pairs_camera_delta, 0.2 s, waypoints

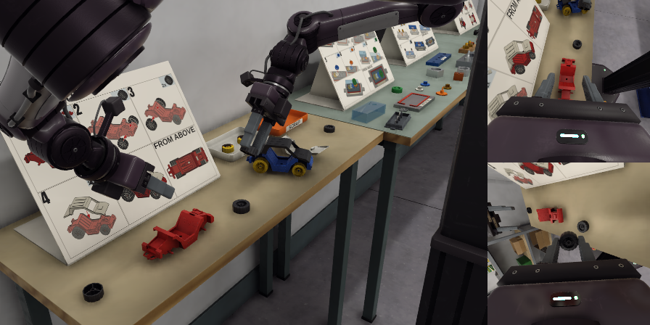R 16 -36 980, -40 91 -12, 44 31 84, 36. L -157 43 809, 46 35 82, 82 19 -54, 54. Base. Camera 536, -2 -90 -45

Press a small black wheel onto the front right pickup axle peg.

R: position x=+31 y=+31 z=+27 rotation rx=+23.6 ry=+6.3 rz=-16.7 grip=-16 | L: position x=-50 y=+59 z=-49 rotation rx=-22.7 ry=-8.8 rz=+12.8 | base forward=+0 left=+0 turn_left=+0.0
